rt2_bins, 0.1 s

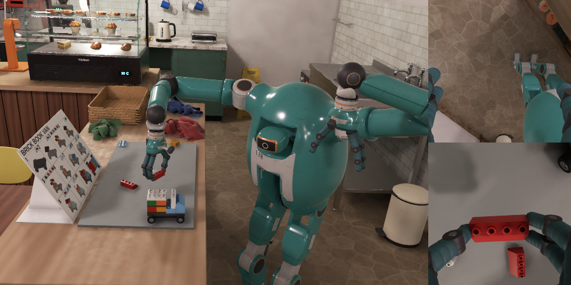R 441 -301 96, 0 1 -100, 98 18 0, 57, tips 0 -38 145, 12 37 146, -12 37 146. L 286 319 340, 0 0 -100, 0 -100 0, 126, tips 0 75 145, 12 -74 147, -12 -74 147. Base. Camera 1292 769 807, -68 -62 -39, -69 72 5

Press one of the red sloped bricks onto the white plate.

0 134 135 133 128 127 164 169 128 128 128 128 128 128 128 128 128 128 128 128 128 128 128 0 128 128 128 128 128 128 128 128 128 128 128 128
